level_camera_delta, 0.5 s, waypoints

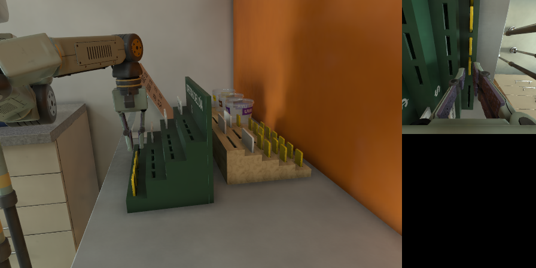R -187 256 763, 1 100 0, -98 1 -18, 16. Base. Camera 359, -1 30 95, 100 4 0

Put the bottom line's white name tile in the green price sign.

R535413509500442500500 B500500500
